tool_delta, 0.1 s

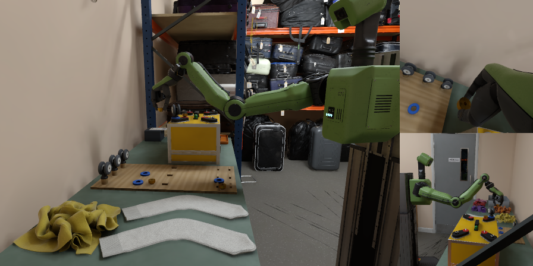R -167 108 1059, -1 100 -4, -95 0 31, 10, tips 15 31 124, 15 66 125, 7 45 62, -10 43 56. Base. Camera 391, 0 20 98, 100 0 0

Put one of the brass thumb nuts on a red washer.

R498501452500502499490t501519494i503480494m500500500r500500500 B500500500
